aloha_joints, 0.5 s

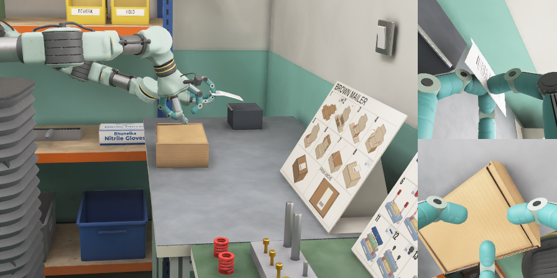R joints 95 15 -96 66 -115 77 2, 688 -43 893, 35 19 -92, -81 -44 -40, 44, tips 0 -30 132, 26 15 133, -26 15 133. L joints 61 43 -74 74 -16 -43 -67, 784 364 886, 99 12 -6, 6 0 100, 0, tips 0 8 132, 5 -4 133, -6 -4 132. Torso joints 268. Base. Camera 715 -1670 1288, 2 96 -27, 100 -2 2
[1.066, 0.750, -1.294, 1.289, -0.278, -0.744, -1.170, 0.00, 0.000, 0.008, 0.132, 0.005, -0.004, 0.133, -0.006, -0.004, 0.132, 1.661, 0.268, -1.681, 1.152, -2.000, 1.349, 0.040, 0.31, 0.000, -0.030, 0.132, 0.026, 0.015, 0.133, -0.026, 0.015, 0.133, 0.268, 0.000, 0.000, 0.000]

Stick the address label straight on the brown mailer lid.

[0.982, 0.667, -1.255, 1.631, -0.084, -1.175, -1.248, 0.00, 0.000, -0.001, 0.126, -0.008, 0.004, 0.121, 0.006, 0.003, 0.122, 1.607, 0.195, -1.635, 0.984, -2.009, 1.221, -0.006, 0.32, 0.000, -0.030, 0.132, 0.026, 0.015, 0.133, -0.026, 0.015, 0.132, 0.268, 0.000, 0.000, 0.000]
